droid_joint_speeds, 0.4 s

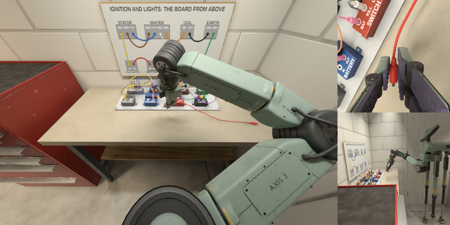R joints 68 106 -60 126 -81 93 124, 653 -2 116, 41 0 -91, -80 -48 -36, 10. Torso joints 485. Base. Head 0 43. Camera 239 0 440, 73 0 -68, 0 -100 0

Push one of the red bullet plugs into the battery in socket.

[-0.11, 0.06, -0.04, 0.11, -0.40, -0.18, -0.33, 1.00, 0.000, 0.000, 0.000, 0.000, 0.00, 0.00]
